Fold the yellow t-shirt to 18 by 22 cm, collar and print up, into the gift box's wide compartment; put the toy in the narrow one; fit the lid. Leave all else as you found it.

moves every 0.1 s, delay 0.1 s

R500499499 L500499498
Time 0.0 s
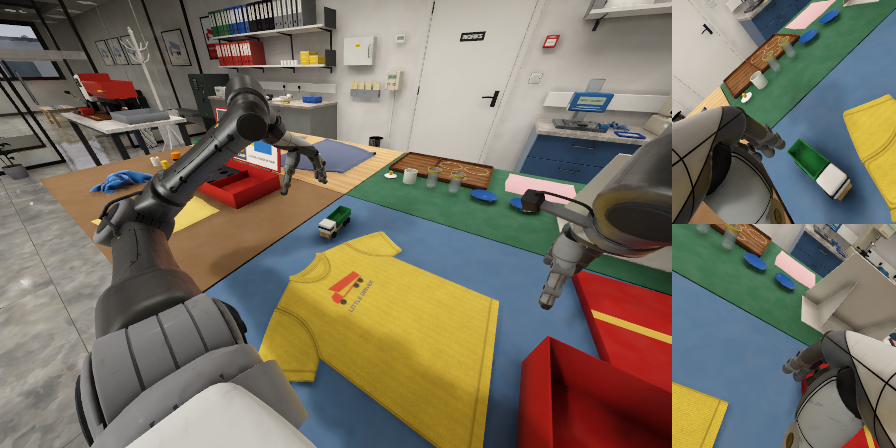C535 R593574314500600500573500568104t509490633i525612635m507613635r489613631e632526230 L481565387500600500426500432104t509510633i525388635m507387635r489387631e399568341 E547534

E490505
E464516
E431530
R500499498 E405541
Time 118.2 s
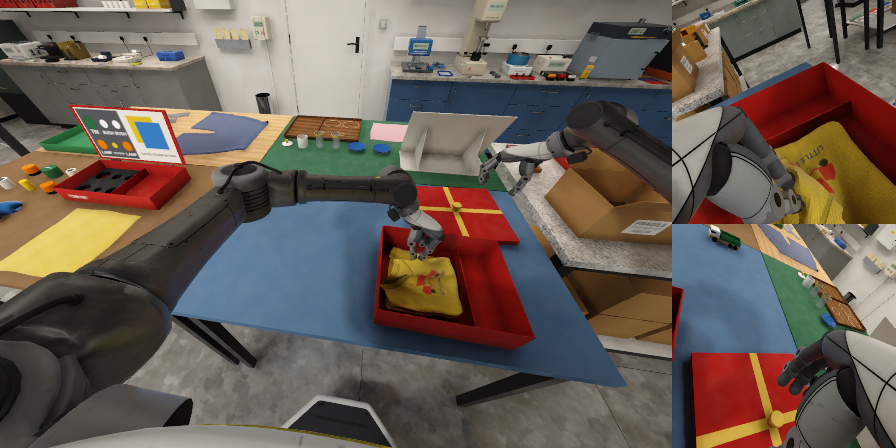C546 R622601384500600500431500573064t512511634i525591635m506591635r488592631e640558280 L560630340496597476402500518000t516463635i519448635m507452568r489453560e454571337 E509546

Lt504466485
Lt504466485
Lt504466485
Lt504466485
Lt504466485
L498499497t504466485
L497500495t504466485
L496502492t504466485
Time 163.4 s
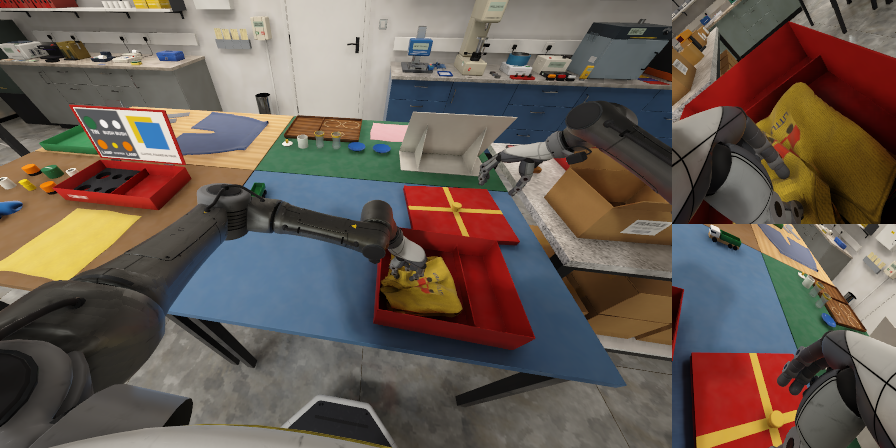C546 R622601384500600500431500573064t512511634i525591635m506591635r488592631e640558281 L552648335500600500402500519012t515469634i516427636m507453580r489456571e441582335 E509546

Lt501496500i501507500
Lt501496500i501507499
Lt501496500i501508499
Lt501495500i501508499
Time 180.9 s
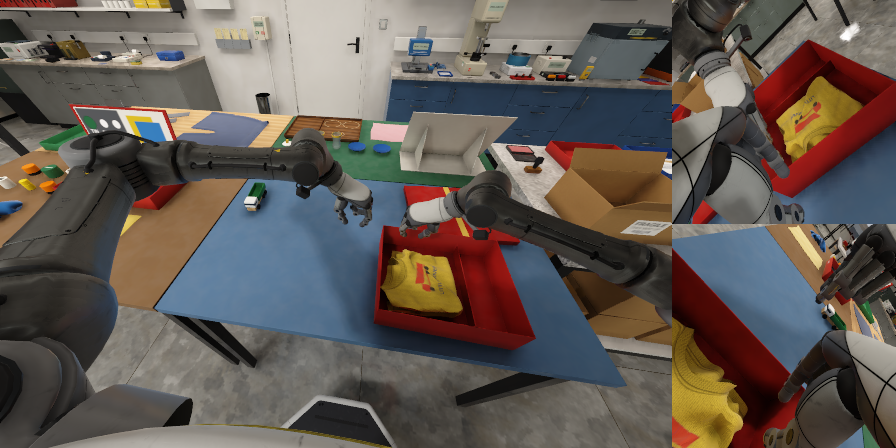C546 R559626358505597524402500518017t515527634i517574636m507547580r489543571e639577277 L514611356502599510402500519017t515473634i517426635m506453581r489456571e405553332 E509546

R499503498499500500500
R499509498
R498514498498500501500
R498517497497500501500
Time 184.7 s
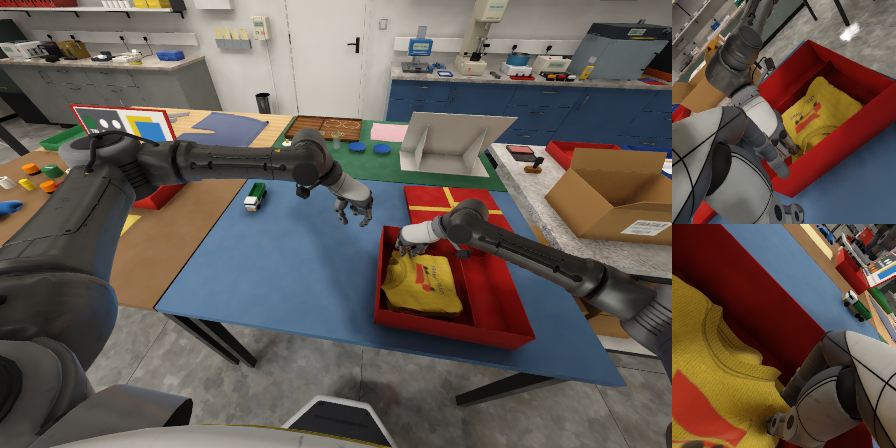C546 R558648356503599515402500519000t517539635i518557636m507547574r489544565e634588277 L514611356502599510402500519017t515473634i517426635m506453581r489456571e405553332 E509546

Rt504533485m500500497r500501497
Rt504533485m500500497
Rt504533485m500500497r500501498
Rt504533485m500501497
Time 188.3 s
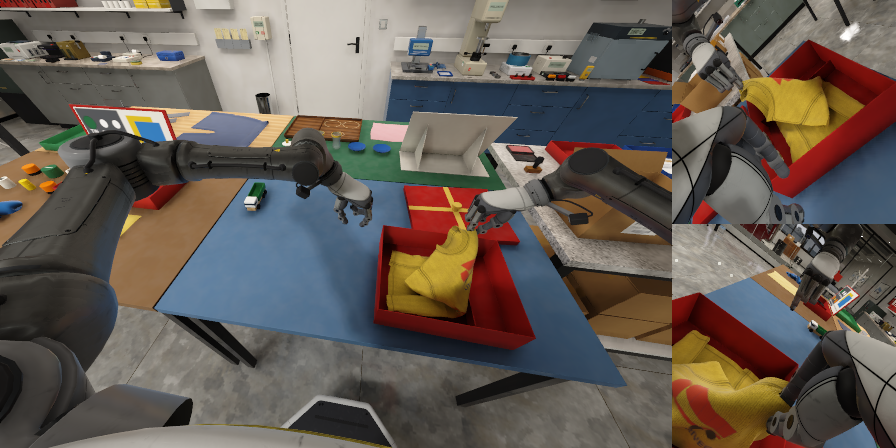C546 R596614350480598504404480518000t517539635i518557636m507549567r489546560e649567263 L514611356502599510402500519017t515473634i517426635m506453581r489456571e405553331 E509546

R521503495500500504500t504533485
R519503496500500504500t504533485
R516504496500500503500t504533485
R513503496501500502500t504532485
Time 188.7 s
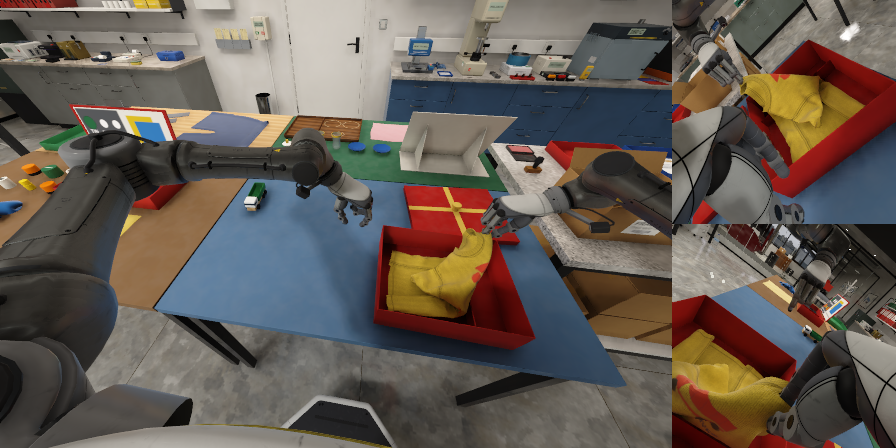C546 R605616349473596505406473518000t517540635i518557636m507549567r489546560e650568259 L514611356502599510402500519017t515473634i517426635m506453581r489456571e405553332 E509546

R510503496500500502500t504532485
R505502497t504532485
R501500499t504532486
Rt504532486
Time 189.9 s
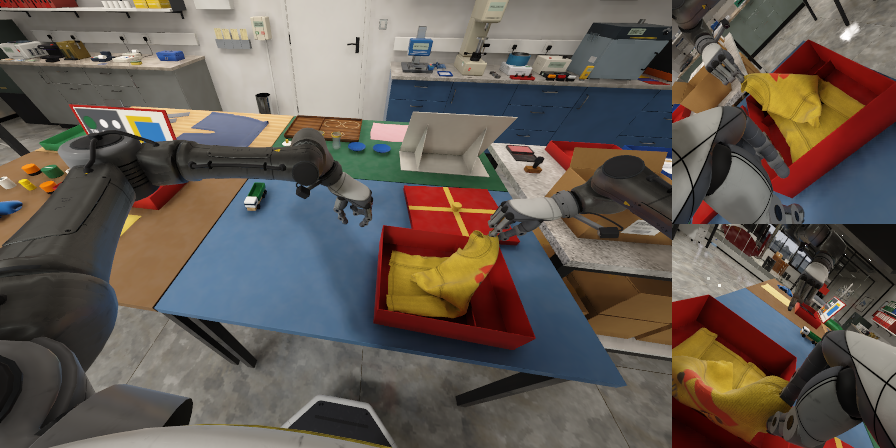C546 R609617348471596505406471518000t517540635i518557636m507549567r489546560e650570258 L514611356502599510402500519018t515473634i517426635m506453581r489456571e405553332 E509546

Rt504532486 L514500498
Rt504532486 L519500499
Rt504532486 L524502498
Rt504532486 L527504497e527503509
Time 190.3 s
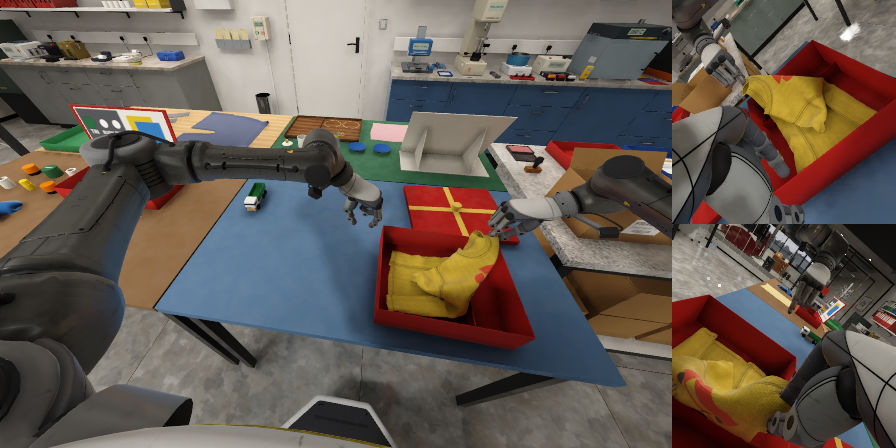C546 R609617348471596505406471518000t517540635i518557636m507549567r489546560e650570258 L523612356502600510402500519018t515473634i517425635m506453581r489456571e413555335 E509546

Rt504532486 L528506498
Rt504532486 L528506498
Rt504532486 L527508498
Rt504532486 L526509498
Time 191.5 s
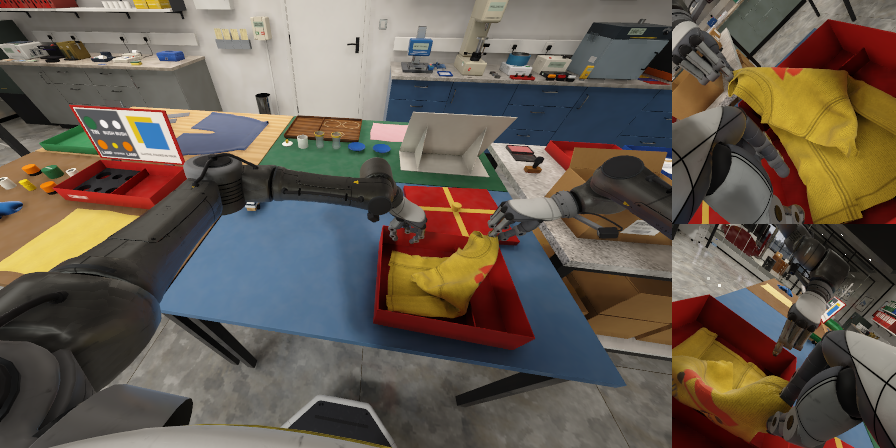C546 R609617348471596505406471518000t517540635i518557636m507549567r489546560e650570258 L553630356502600509402500519018t515474634i517425635m506453581r489456571e442567339 E509546

Rt504532486 L503528500
Rt504532486 L499527499
Rt504532486 L498525498
Rt504532486 L499521499
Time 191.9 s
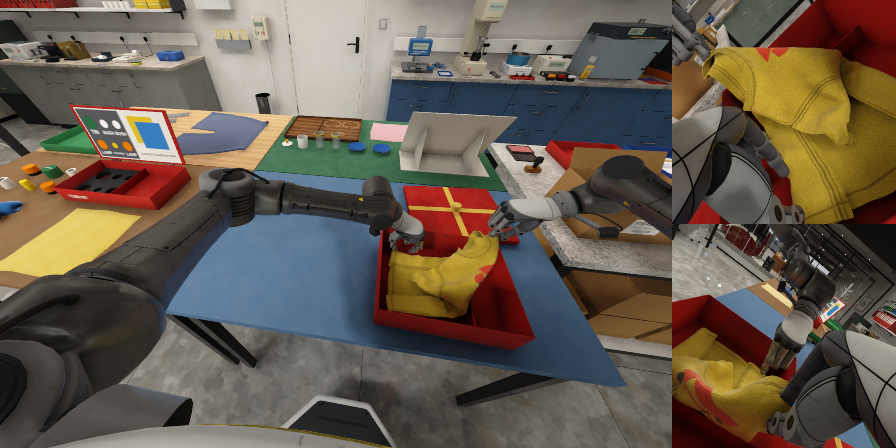C546 R609617348471596505406471518000t517540635i518557636m507549567r489546560e650570258 L555644356502600510402500519018t515474634i517425635m506453581r489456571e446576337 E509546

R499499499t504532486 L499517499
Rt504532486 L499513499
Rt504532486 L499508499
Rt504532486
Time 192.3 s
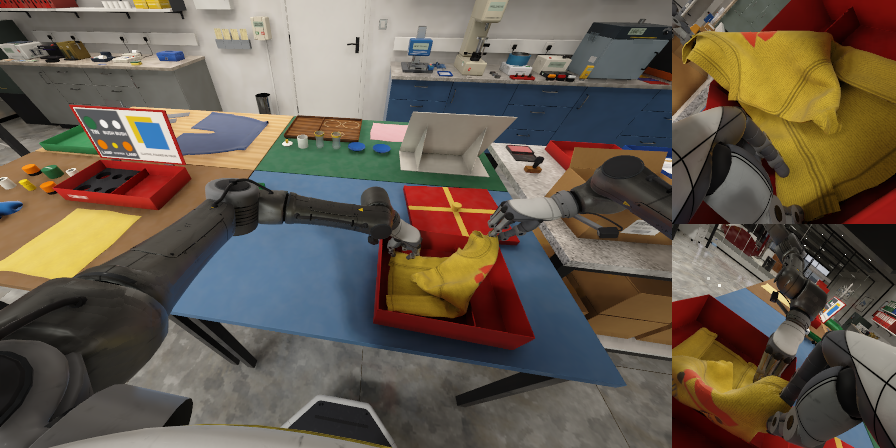C546 R609617348471596505406471518000t517540635i518557636m507549567r489546560e650570258 L554650356502600510402500519018t515474634i517425635m506453581r489456571e446579336 E509546

Rt504532486
Rt504532486
Rt504532486
Rt504532486
Rt504532486
Rt504532486 L499501499
Rt504532486 L499502499
Rt504532486 L499502499
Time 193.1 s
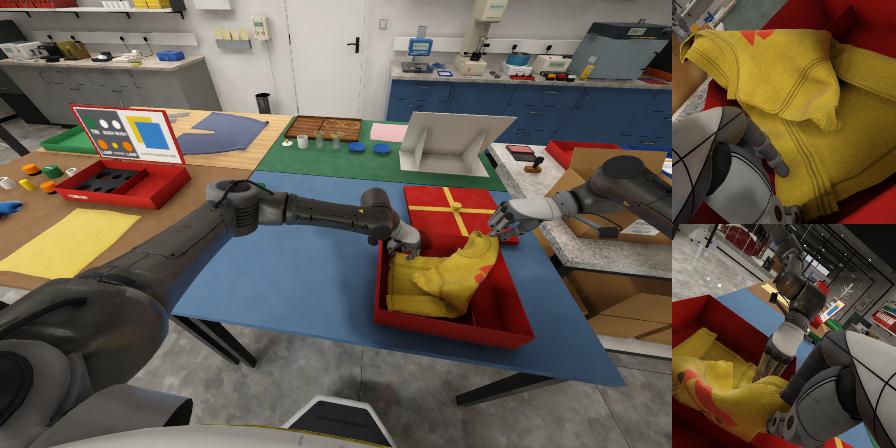C546 R609617348471596505406471518000t517540635i518557636m507549567r489546560e650570258 L555651356502599510402500519018t515474634i517425635m506453581r489456571e447580335 E509546

Rt504532486 L498502499i499499500
Rt504532486 L498502499
Rt504532486
Rt504532486
Rt504532486 L499502499t500501501
Rt504532486
Rt504532486 Li500499501
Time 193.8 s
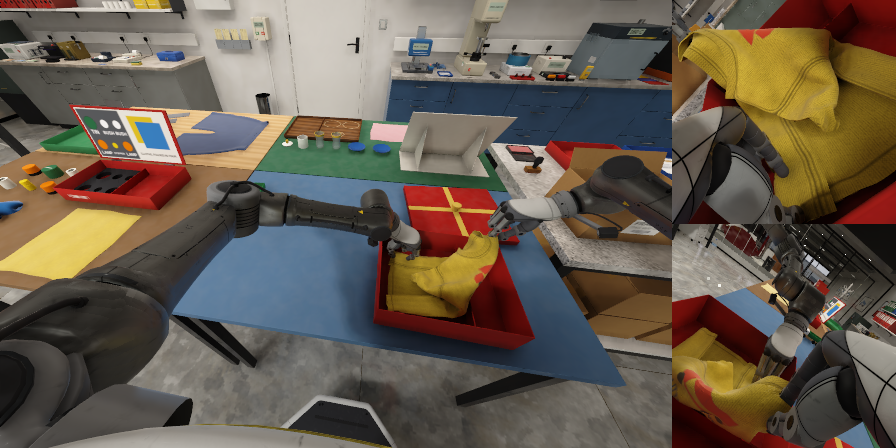C546 R609617348471596505406471518000t517540635i518557636m507549567r489546560e650570258 L555651356502599510402501519019t514474634i516425635m506453581r489456571e447580336 E509546

Rt504532486
Rt504532486 Li499498501
Rt504532486 Lt501496500i500502500
Rt504532486 Lt501494500i500505500
Rt504532486 Lt501493500i500506500
Rt504532486 L498502499t501493500i500506500
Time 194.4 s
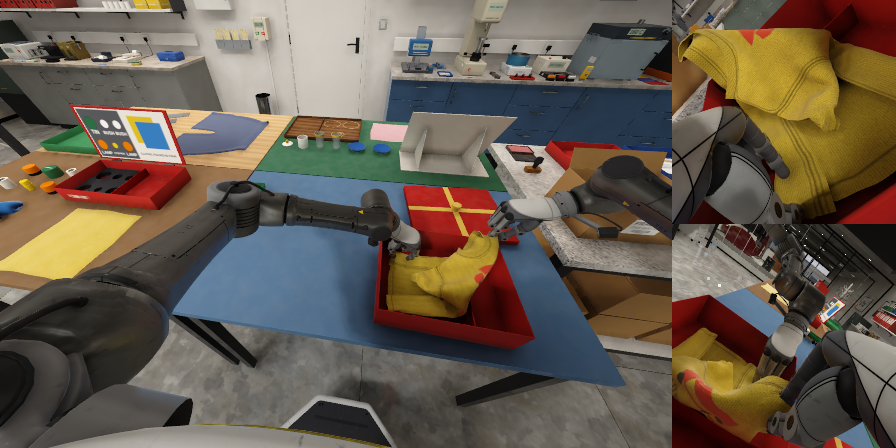C546 R609617348471596505406471518000t517540635i518557636m507549567r489546560e650570258 L555651356502599510402500519015t515471635i516427636m506453580r489456571e447580336 E509546

Rt504532486 Lt501493500i500507500
Rt504532486 Lt501493499i501508499
Rt504532486 Lt501493499i501508499
Rt504532486 L498502499t501494499i501508499
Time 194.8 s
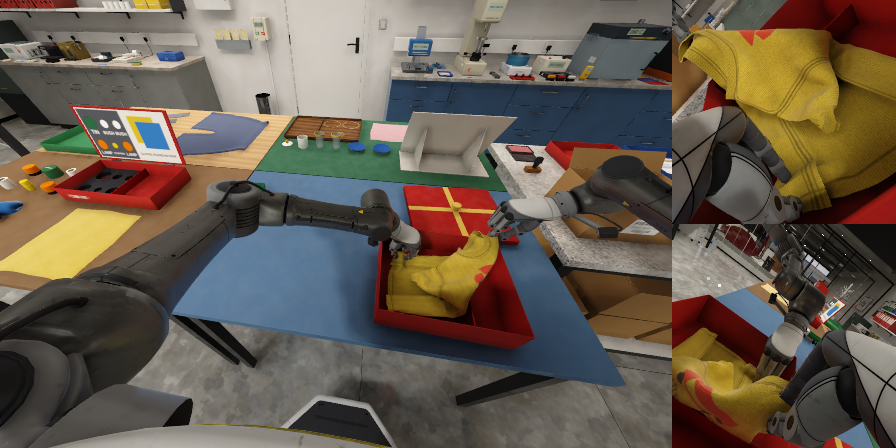C546 R609617348471596505406471518000t517540635i518557636m507549567r489546560e650570258 L555651356502599510402501519005t516465635i517433636m506453580r489456571e447580336 E509546

Rt504532486
Rt504532486 Lt501496500i501506500
Rt504532486 Lt501496500i501506500
Rt504532486 Lt501495500i501507499
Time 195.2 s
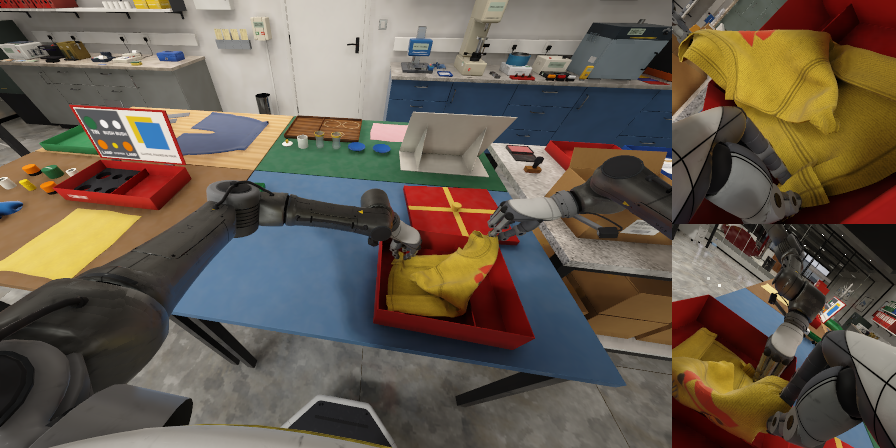C546 R609617348471596505406471518000t517540635i518557636m507549567r489546560e650570258 L555651356503599510402501519000t517461635i517437637m506453581r489456571e447580336 E509546

Rt504532486 Lt501494500i501505499
Rt504532486 Lt501493500i500503499
Rt504532486 Lt501493498i501508498
Rt504532486 L498502500t502481493i503521493m501500497r500500498
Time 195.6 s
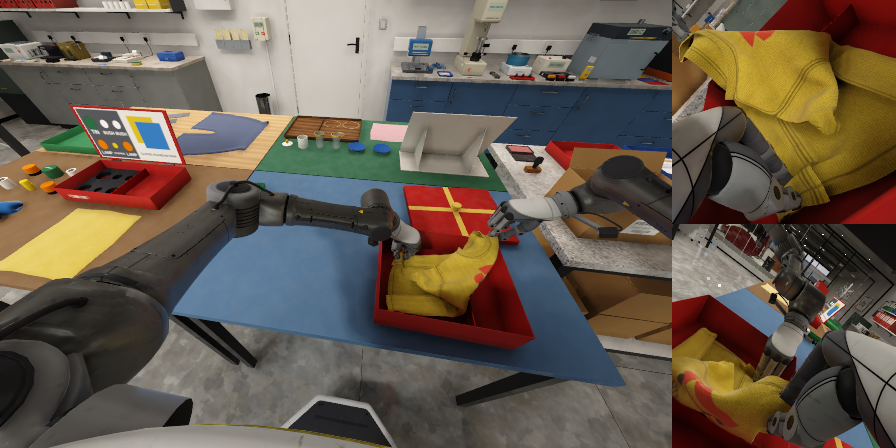C546 R609617348471596505406471518000t517540635i518557636m507549567r489546560e650570258 L555651356502599510402500519000t517459636i517438637m506453581r489456571e447580336 E509546

Rt504532486 Lt504471487i506532486r500500497
Rt504532486 Lt504467484i507535483m500500496r500500497
Rt504532486 Lt504467485m500500497r500500497
Rt504532486 Lt504467485m500500497r500500497
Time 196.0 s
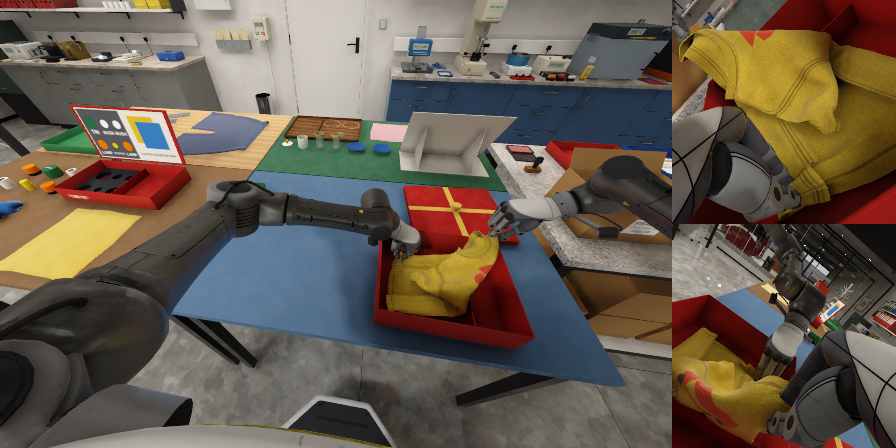C546 R609617348471596505406471518000t517540635i518557636m507549567r489546560e650570258 L555651356502599510402500519000t517458635i517442636m507453577r489456568e447580336 E509546

Rt504532486 L498502499t504467485m500500497r500500497
Rt504532486 Lt504467485m500500497r500499497
Rt504532486 Lt504467485m500500497r500499497
Rt504532486 Lt504467485m500500497r500499497
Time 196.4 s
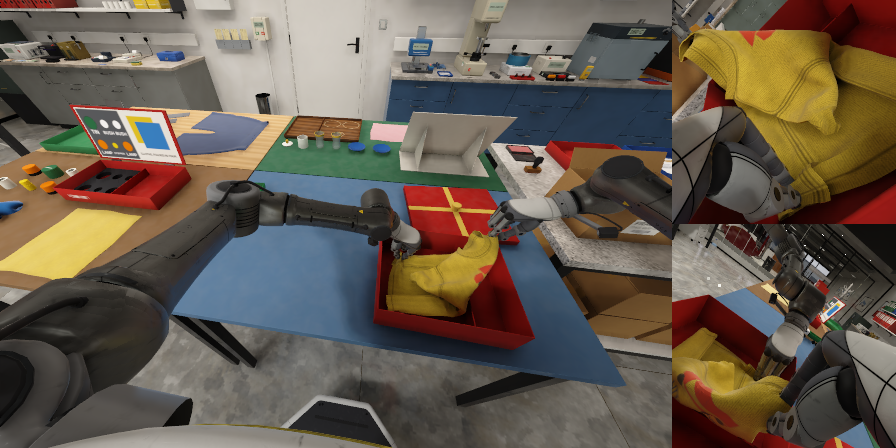C546 R609617348471596505406471518000t517540635i518557636m507549567r489546560e650570258 L555651356502599510402500519000t517459635i518442636m507453573r489456564e447580336 E509546

Rt504532486 Lt504467485m500500497r500499497
Rt504532486 Lt504467485m500500497
Rt504532486 Lt504467485m500499498r500499499
Rt504532486 Lt504467485m500499498r500499499
Rt504532486 Lt504467485m500499499
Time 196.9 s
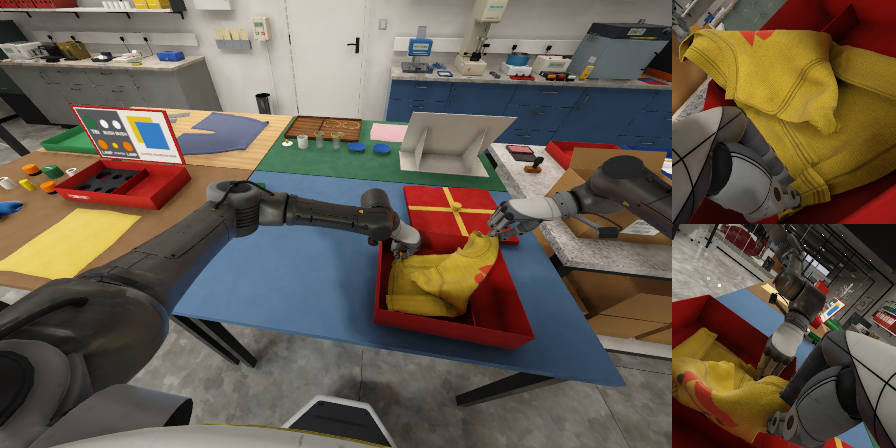C546 R609617348471596505406471518000t517540635i518557636m507549567r489546560e650570258 L555651356502599510402500519000t517459635i518442636m507452568r489454560e447580336 E509546

Rt504532486 Lt504467485
Rt504532486 Lt504467485
Rt504532486 Lt504467485
Rt504532486 Lt504467485
Rt504532486 Lt504467485
Rt504532486 Lt504467485
Rt504532486 Lt504467485
Rt504532486 Lt504467485
Rt504532486 Lt504467485
Rt504532486 Lt504467485
Rt504532486 Lt504467485
Rt504532486 Lt504467485
Rt504532486 Lt504467485
Rt504532486 Lt504467485
Rt504532486 Lt504467485
Rt504532486 Lt504467485
Rt504532486 Lt504467485
Rt504532486 Lt504467485
Rt504532486 Lt504467485
Rt504532486 Lt504467485
Rt504532486 Lt504467485
Rt504532486 Lt504467485
Rt504532486 Lt504467485
Rt504532486 Lt504467485
Rt504532486 Lt504467485
Rt504532486 Lt504467485
Rt504532486 Lt504467485
Rt504532486 Lt504467485
Rt504532486 Lt504467485
Rt504532486 Lt504467485
Rt504532486 Lt504467485
Rt504532486 Lt504467485
Rt504532486 Lt504467485
Rt504532486 Lt504467485
Rt504532486 Lt504467485
Rt504532486 Lt504467485
Rt504532486 Lt504467485
Rt504532486 Lt504467485
Rt504532486 Lt504467485
Rt504532486 Lt504467485
Rt504532486 Lt504467485
Rt504532486 Lt504467485
Rt504532486 Lt504467485
Rt504532486 Lt504467485
Rt504532486 Lt504467485
Rt504532486 Lt504467485
Rt504532486 L498501499499499500500t504467485
R499498499500499499500t504532486 L498499499t504467485
R499497499t504532486 L498497499t504467485
R500496499500499499500t504532486 L499494499498499501500t504467485
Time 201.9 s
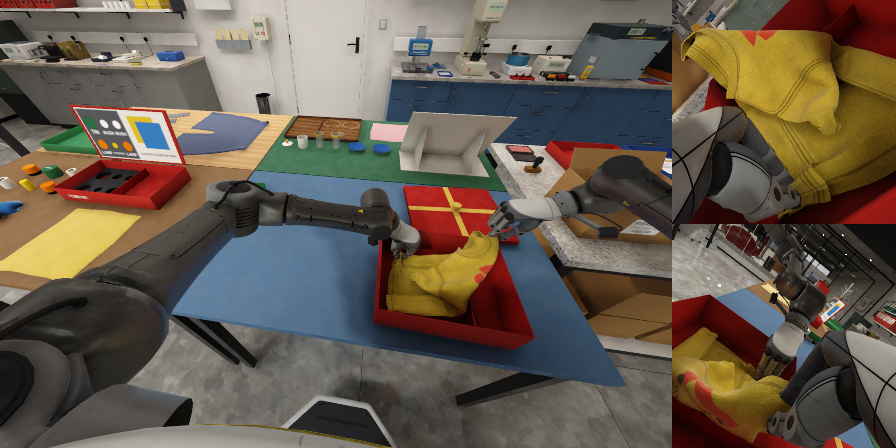C546 R609617348471596505406471518000t517540635i518557636m507549567r489546560e650570258 L555651356502600509402500518000t517459635i518442636m507452568r489454560e446580336 E509546

R500495498500499498500t504532486 L499491499t504467485
R500494498500499497500t504532486 L499488498498499500500t504467485
R500493498500499497500t504532486 L498486498497499500500t504467485
R501491498500498497500t504532486 L498483499496499501500t504467485
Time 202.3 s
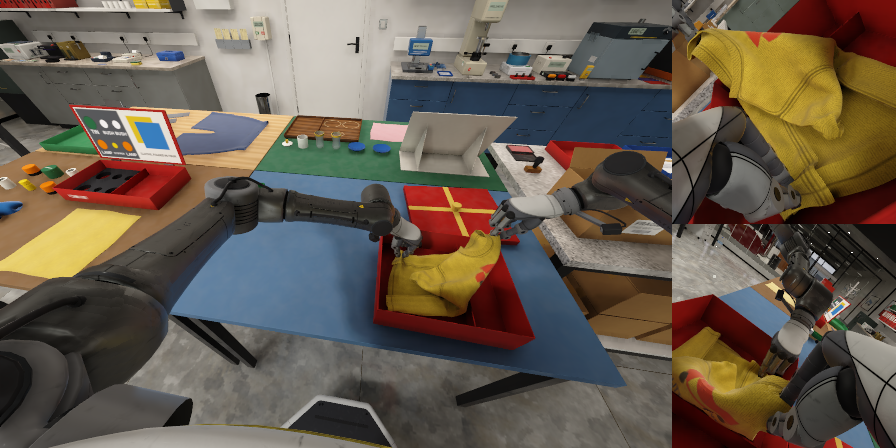C546 R609616348474596504405474516000t517539635i518557636m507549567r489546560e650568258 L554647356501600507401500516000t517459635i518442636m507452568r489454560e446578336 E509546

R501490497500498497500t504532486 L498480500496498501500t504467485
R501489497499498496500t504532486 L498478500496498501500t504467485
R502488497499499496500t504532486 L497475499t504467485
R502486497500499497500t504533486 L496472498t504467485
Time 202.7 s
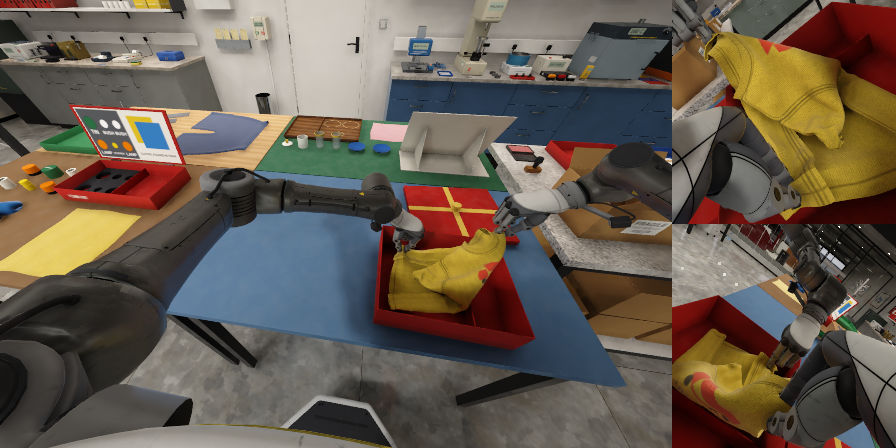C546 R611612347479598503403479514000t517539635i518557636m507549567r489546560e650565259 L554639356500600501401500514000t517459635i518442636m507452568r489454560e446573337 E509546

R503485496500499497500t504533486 L495470497499500500500t504467485
R505483495499500497500t504533485e501488501 L494468498t504467485e496480504
R505482495499500498500t504533485 L493465498t504467485
R505480495500500498500t504533485 L493463498t504467485
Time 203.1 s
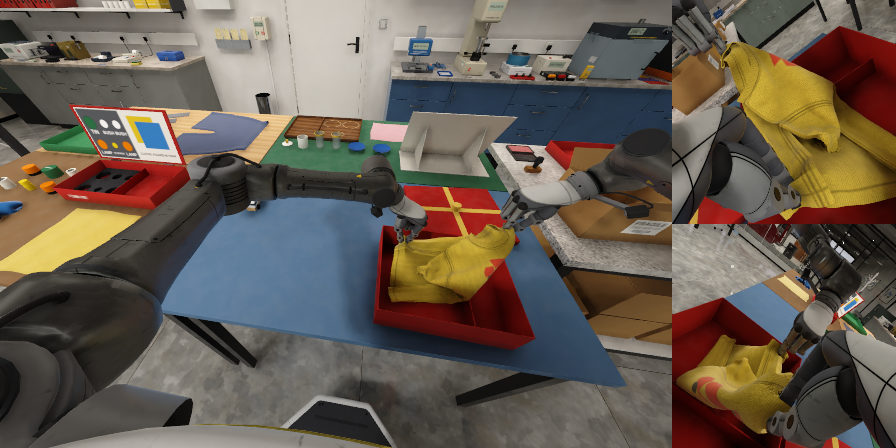C546 R613606346483599502402483513000t517539635i518557636m507549567r489546560e651561258 L552626355500600500401500514000t517459635i518442636m507452568r489454560e443565339 E509546

R505479495500500497500t504533485 L492462499t504467485
R504479495499500497500t504533485 L492462499t504467485
R503478496499500497500t504533485 L492463499t504467485
R502478497500500497500t504533485 L492464500t504467485
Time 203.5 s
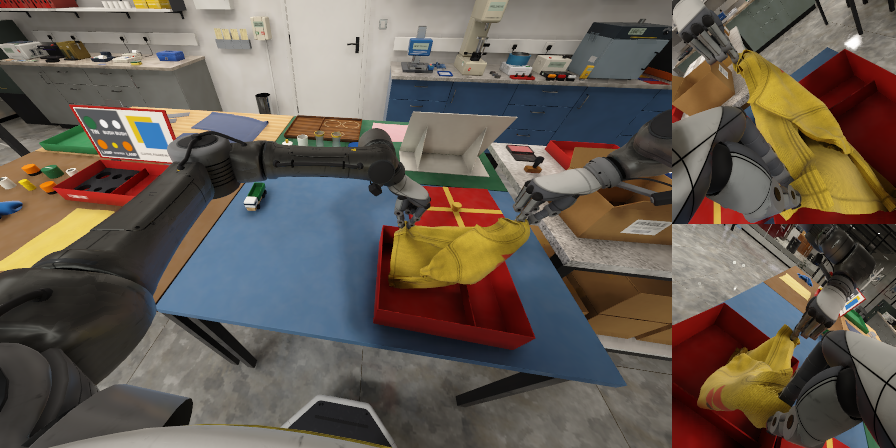C546 R616597344487599502402487513000t517539635i518557636m507549567r489546560e652556257 L549610355500600500401500514000t517459635i518442636m507452568r489454560e439556340 E509546

R500478499500500498500t504533485 L492465501t504467485e496478501
R499477499499500498500t504533485 L492467501t504467485
R498476499t504533485 L492467501t504467485
R497476500500500498500t504533485 L492468501t504467485
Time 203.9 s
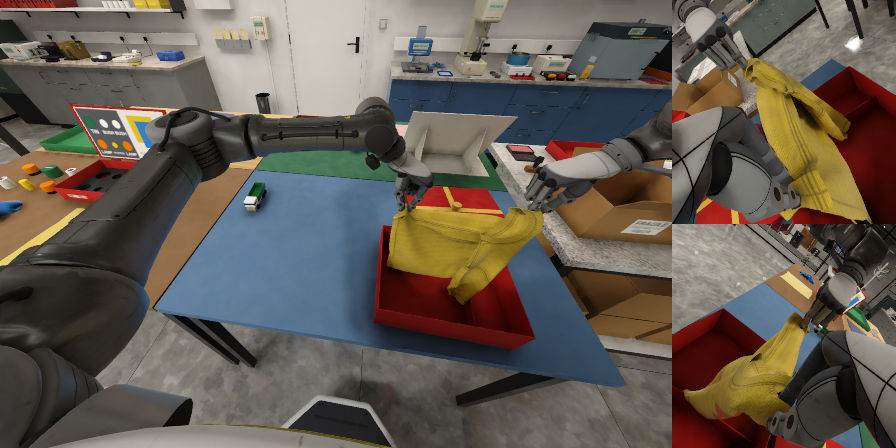C546 R617587344491600501401491514000t517539635i518557636m507549567r489546560e652550258 L546593356500600500401500514000t517459635i518442636m507452568r489454560e436545340 E509546

R497476501t504533485e497490509 L492468502t504467485
R496475501500500498500t504533485e497488510 L492468502t504467485
R496475501t504533485 L492468502t504467485
R495475501500500498500t504533485 L491469502t504467485
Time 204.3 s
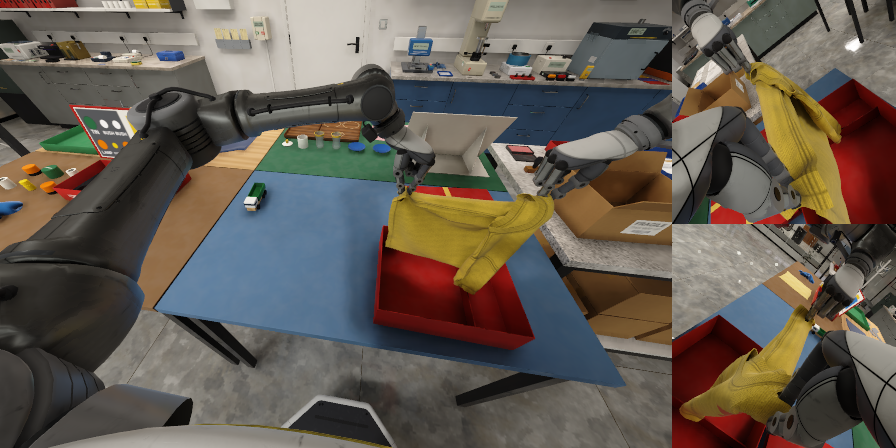C546 R616579344493600501401493514000t517539635i518557636m507549567r489546560e651548259 L544582357500600500401500514000t517459635i518442636m507452568r489454560e435540340 E509546

R494474502t504533485 L490469502t504467485
R493472503499500498500t504533485 L490468503t504467485
R493472504t504533485 L490469503t504467485
R493472504500499498500t504533485 L490470503t504467485
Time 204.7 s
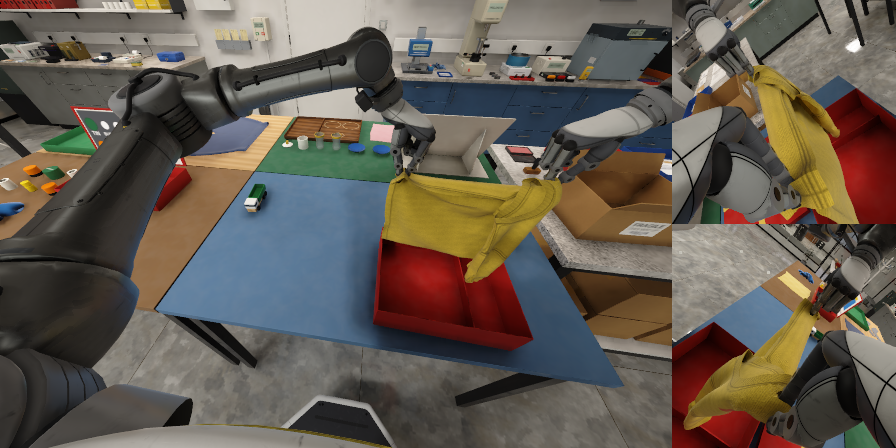C546 R614568346495600501401495514000t517539635i518557636m507549567r489546560e650544263 L540569358500600500401500514000t517459635i518442636m507452568r489454560e433534339 E509546

R492473504t504533485 L490471502t504467485
R492474504500500498500t504533485 L490474501t504467485
R492476504t504533485 L491476502t504467485
R492478503500500499500t504533485 L492479502t504467485
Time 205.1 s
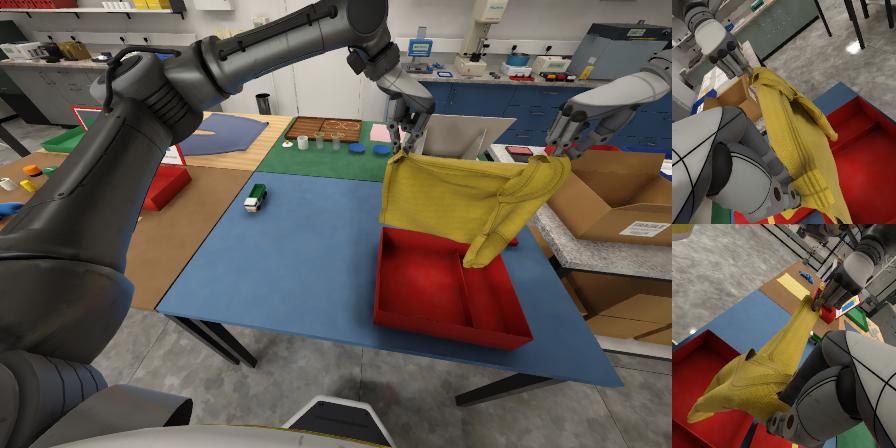C546 R611557348497600501401497513000t517539635i518557636m507549567r489546560e647540269 L536557360500600500401500514000t517458635i518442636m507452568r489454560e432528337 E509546

R493480503500500499500t504533485 L493481502t504467485
R493483503500500498500t504533485 L493484501t504467485
R494486502t504533485 L494487500t504467485e503492497
R495488502t504533485e493493508 L494489501t504467485
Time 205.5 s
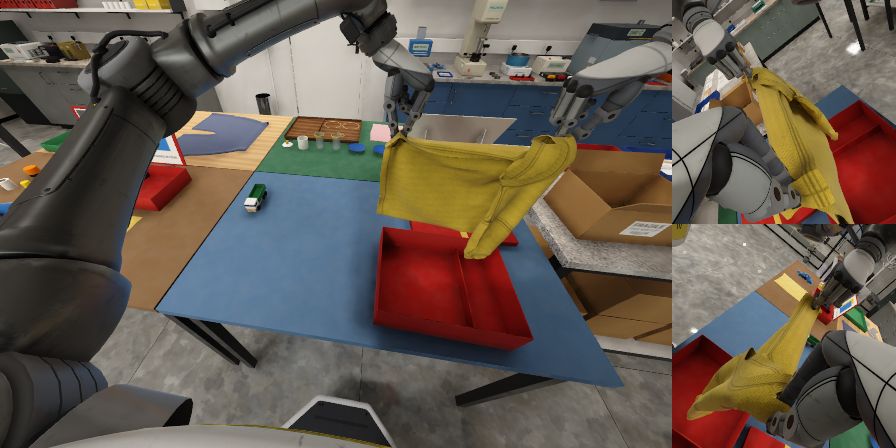C546 R609548350499600501401499513000t517539635i518557636m507549567r489546560e644536273 L534549361500600500401500514000t517458635i518442636m507452568r489454560e431525337 E509546

R496491501t504533485 L496492500t504467485
Rt504533485 Lt504467485
Rt504533485 Lt504467485
Rt504533485 Lt504467485
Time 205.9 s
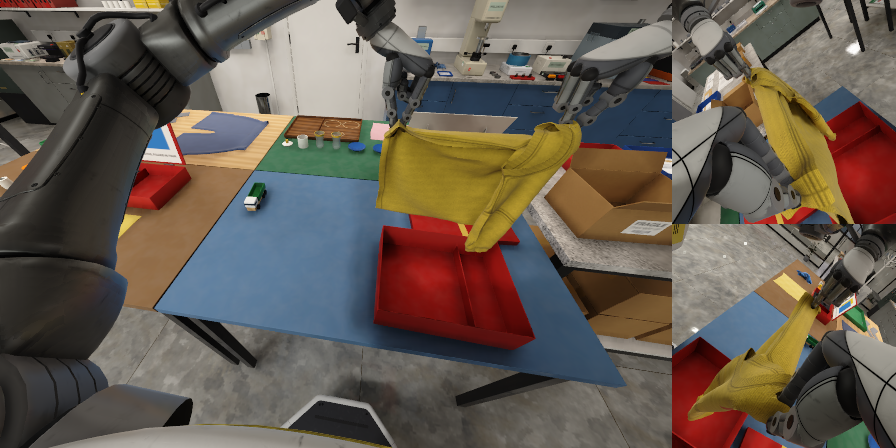C546 R608543351500600501401499514000t517539635i518557636m507549567r489546560e643533275 L533544361500600499401500514000t517458635i518442636m507452568r489454560e432521336 E509546

Rt504533485 L498499499t504467485
Rt504533485 Lt504467485
Rt504533485 Lt504467485
Rt504533485 Lt504467485
Rt504533485 Lt504467485
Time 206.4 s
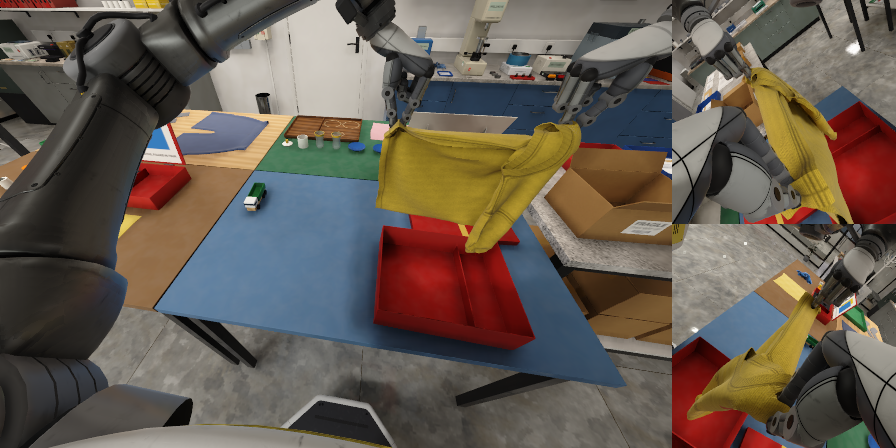C546 R608544351499600501401499514000t517539635i518557636m507549567r489546560e643533275 L533544361500600499401500514000t517458635i518442636m507452568r489454560e431521336 E509546

Rt504533485 Lt504467485
Rt504533485 Lt504467485
Rt504533485 Lt504467485 B500504500
Rt504533485 Lt504467485 B500516500
Rt504533485 Lt504467485 B500532500
Rt504533485 Lt504467485 B500544500
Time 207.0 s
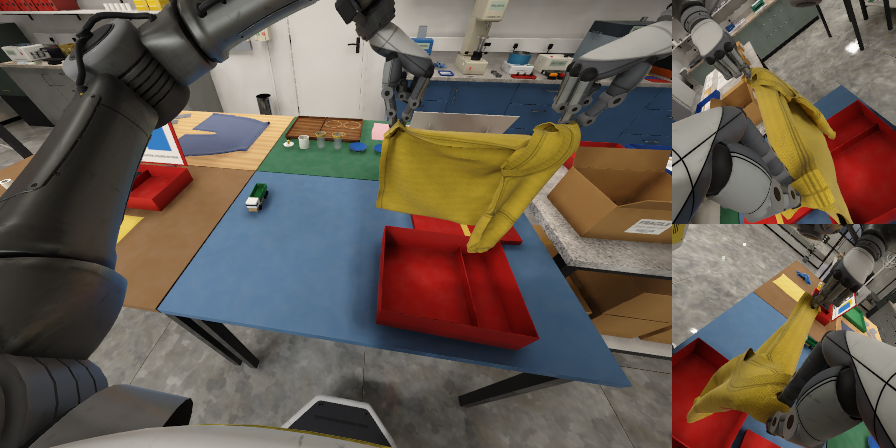C546 R607544351499600501401499514000t517539635i518557636m507549567r489546560e642533275 L532545361499600500401499514000t517458635i518442636m507452568r489454560e430521336 E509546

Rt504533485 Lt504467485 B500549500
Rt504533485 Lt504467485 B500546500
Rt504533485 Lt504467485 B500536500
Rt504533485 Lt504467485 B500520500
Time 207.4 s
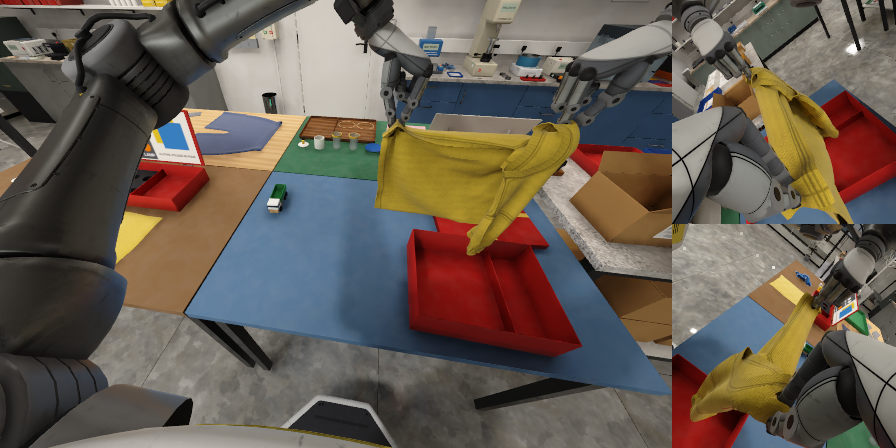C546 R608543351500600501401500514000t517539635i518557636m507549567r489546560e646533274 L533544361501600499401501514000t517458635i518442636m507452568r489454560e435521335 E509546

Rt504533485 Lt504467485
Rt504533485 Lt504467485
Rt504533485 Lt504467485
Rt504533485 Lt504467485
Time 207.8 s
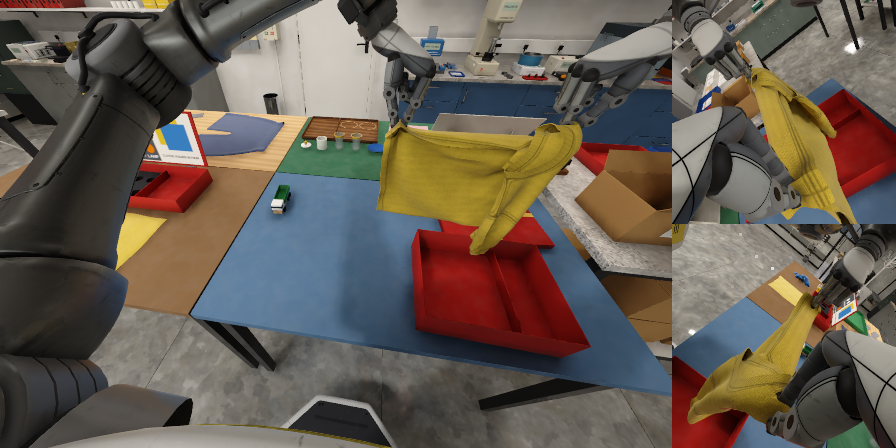C546 R608544351499600501401499514000t517539635i518557636m507549567r489546560e642533275 L533544361500600500401500514000t517458635i518442636m507452568r489454560e431521336 E509546

Rt504533485 Lt504467485
Rt504533485 Lt504467485
Rt504533485 Lt504467485
Rt504533485 Lt504467485
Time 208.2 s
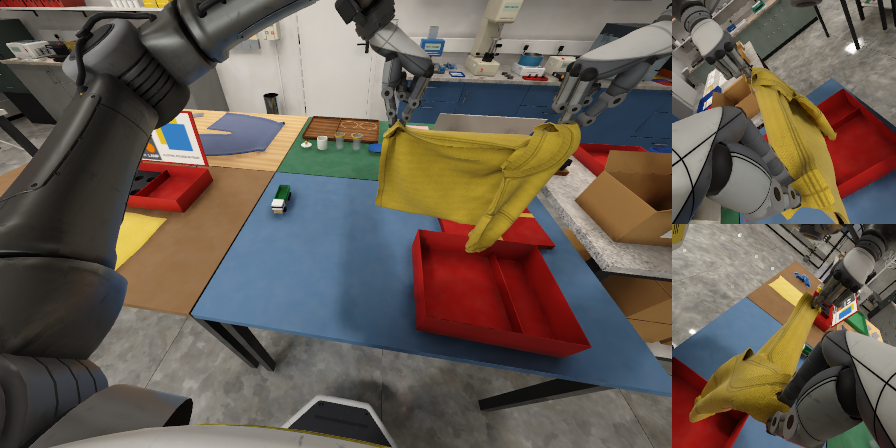C546 R608543351500600501401500513000t517539635i518557636m507549567r489546560e644533274 L533544361500600499401500514000t517458635i518442636m507452568r489454560e432521335 E509546

Rt504533485 Lt504467485
Rt504533485 Lt504467485
Rt504533485 Lt504467485
Rt504533485 Lt504467485
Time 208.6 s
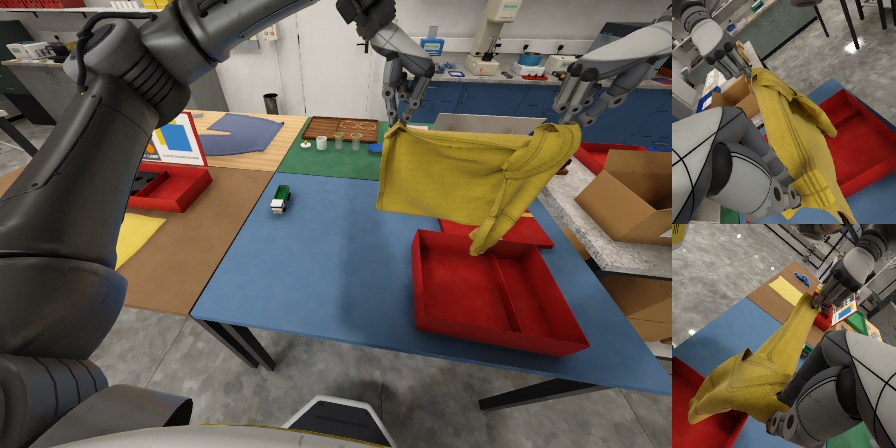C546 R608544351499600501401499514000t517539635i518557636m507549567r489546560e643533274 L533544361500600500401500514000t517458635i518442636m507452568r489454560e431521336 E509546

Rt504533485 Lt504467485
Rt504533485 Lt504467485
Rt504533485 Lt504467485
Rt504533485 Lt504467485
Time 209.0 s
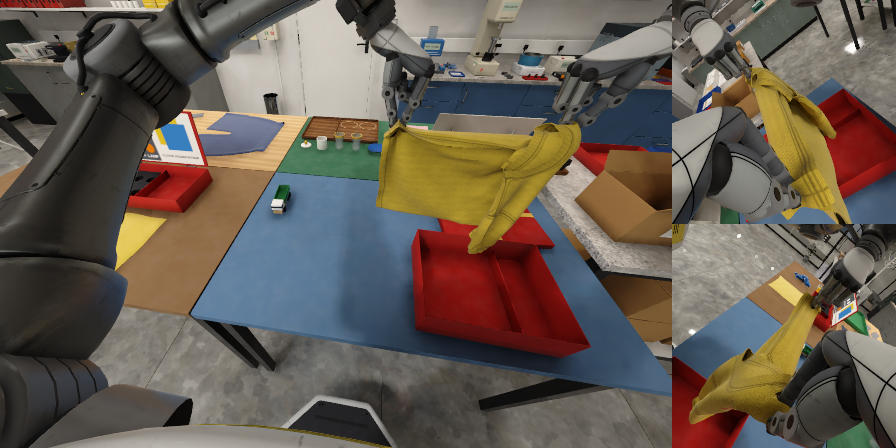C546 R608544351499600501401499514000t517539635i518557636m507549567r489546560e643533274 L533544361500600499401500514000t517458635i518442636m507452568r489454560e431521336 E509546

Rt504533485 Lt504467485
Rt504533485 Lt504467485
Rt504533485 Lt504467485
Rt504533485 Lt504467485
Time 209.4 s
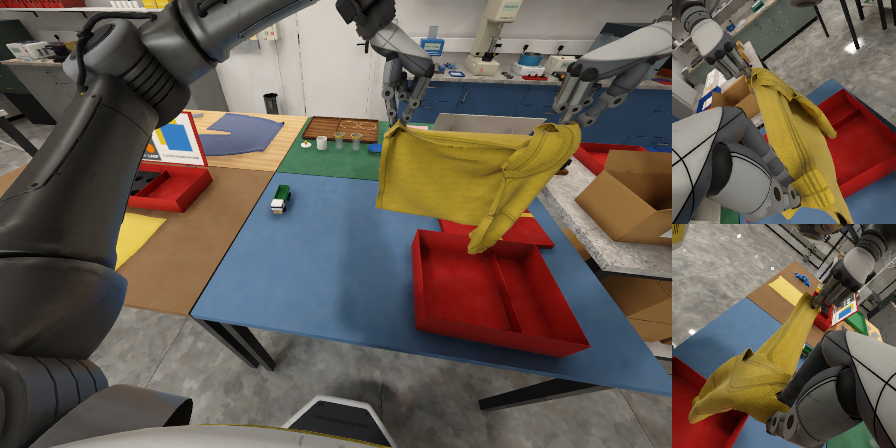C546 R608544351499600501401499514000t517539635i518557636m507549567r489546560e643533274 L533544361500600499401500514000t517458635i518442636m507452568r489454560e431521336 E509546

Rt504533485 Lt504467485
R497499498500499500500t504533485 L497499498t504467485
R492499497500497500500t504533485 L494499498t504467485
R488499497500495499500t504533485 L491499498t504467485
R485498496500494499500t504533485 L488499498499500500500t504467485
R481498495500493500500t504533485 L486499498t504467485
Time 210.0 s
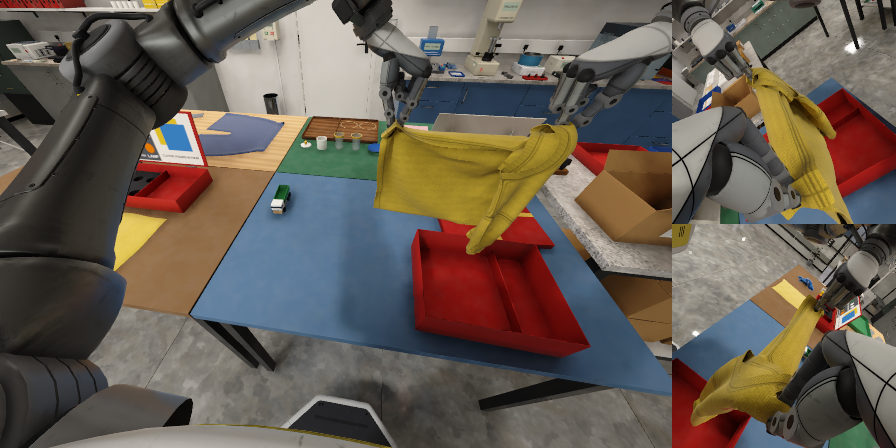C546 R604544350500600501400500508000t517539635i518557636m507549567r489546560e642533276 L530544361500600499401500514000t517458635i518442636m507452568r489454560e429521335 E509546

R479499494500491500500t504533485 L485499497t504467485
R477500494500490500500t504533485 L483499496t504467485
R473499494500488500500t504533485 L481499496499500500500t504467485
R471499493499487500500t504533485 L479499496t504467485
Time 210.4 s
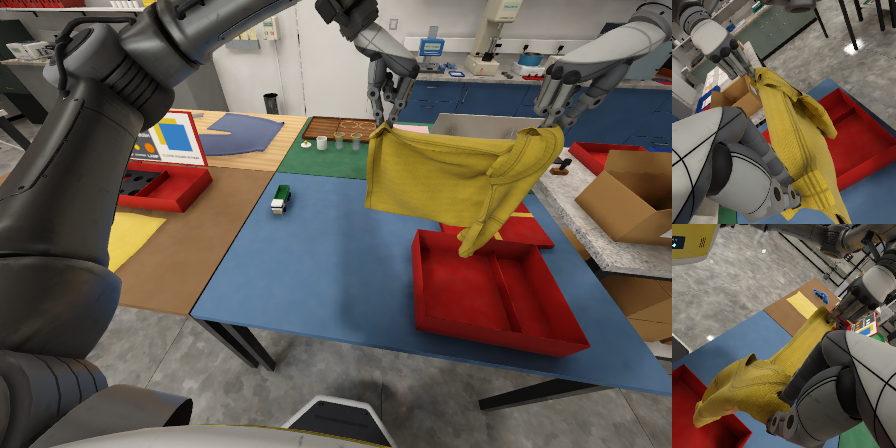C546 R597544349499600501400500497000t517539635i518557636m507549567r489546560e640534279 L525544360500600499401500514000t517459635i518442636m507452568r489454560e424522334 E509546

R469500492499486500500t504533485 L477500495498500501500t504467485
R467500491500485500500t504532485 L476500495t504467485
R467500491500484500500t504532485e486500518 L476499494t504467485e482501494
R468500491500484500500t504532485 L475499493499500500500t504467485e480501493
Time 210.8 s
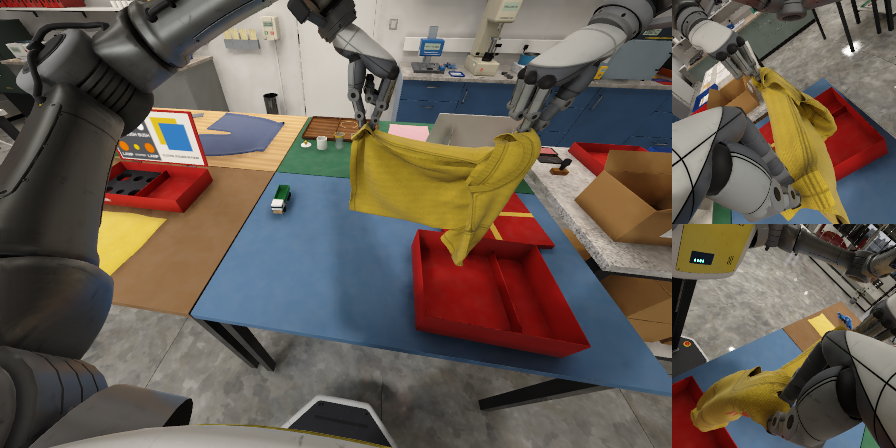C546 R584544346500600500403500476000t517540635i518557636m507549567r489546560e636535285 L516545359499600497401500513000t517459635i518442636m507452568r489454560e417523333 E509546

R470500490500484500500t504532486 L475499493498501500500t504467485e482503494
R471500490500484500500t504532486 L476499493t504467485
R472501491499484500500t504532486 L477500493498500501500t504467485
R474501491499484500500t504532486e483495516 L477500493t504467485
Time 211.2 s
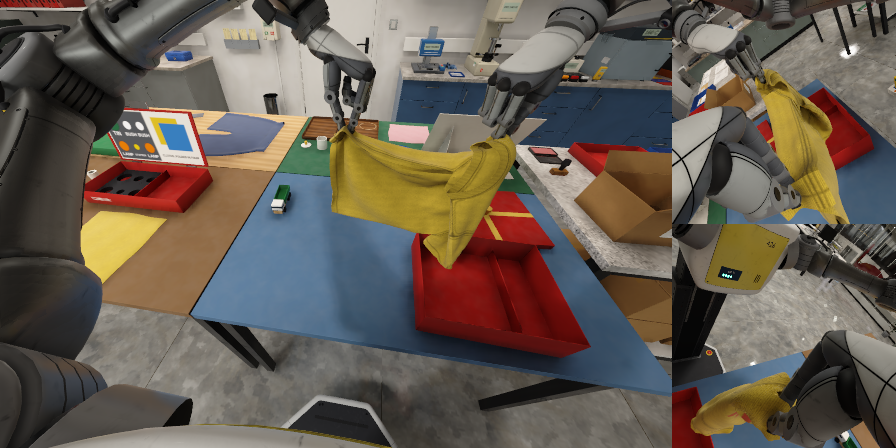C546 R571545342500600501412500452000t517540635i518557636m507549567r489546560e631535292 L506545356500600495401500514000t517459635i518442636m507452568r489454560e407524329 E509546

R476500490500484500500t504532486e485492513 L478500492498500500500t504467485
R477500489500484500500t504532486e484495514 L478499491t504467485
R478501489500484500500t504532486e483497515 L478499490498500501500t504467485
R480502489500484500500t504532486e485493511 L478500491t504467485
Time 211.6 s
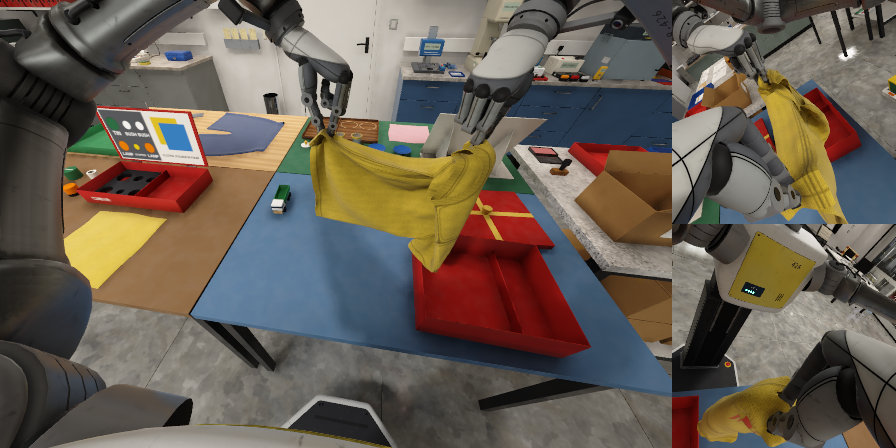C546 R560545338500600500426500432000t517540635i518557636m507549567r489546560e624532298 L496545353499600493401500514000t517459635i518442636m507452568r489454560e399524325 E509546

R481501489500484500500t504532486e485491510 L479500491t504467485
R481501489500485500500t504532486e484496512 L479500491498500500500t504467485
R481501489499484500500t504532486e484492510 L480500490t504467485
R481502490499484500500t504532486e484491509 L480501490498501501500t504467485
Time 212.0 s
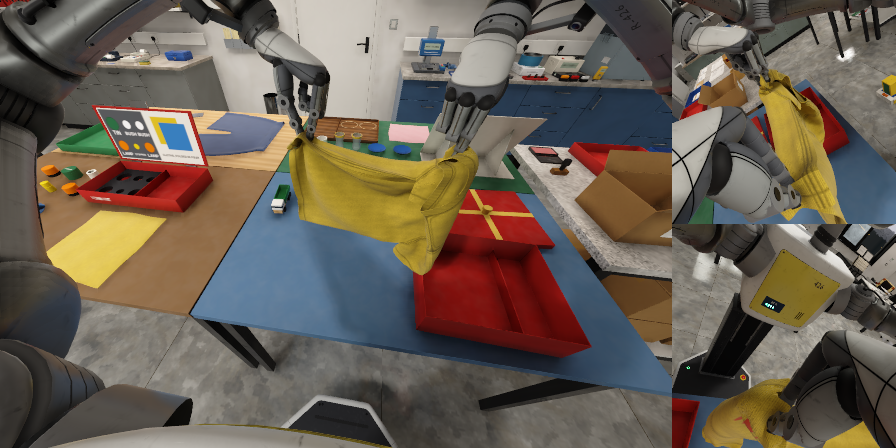C546 R551546334500600501445501417000t517540635i518558636m507549567r489546560e618529302 L487545349499600491401500514000t517459635i518442636m507452568r489454560e391525320 E509546

R482503490500484500500t504532486e484496510 L480501490497501501500t504467485
R483503489500484500500t504532486e484494509 L480502489496500501500t504467485
R484503489500484500500t504532486e484489507 L481502489496500501500t504467485
R484503489500484500500t504532486e484487506 L481502488496500501500t504467485
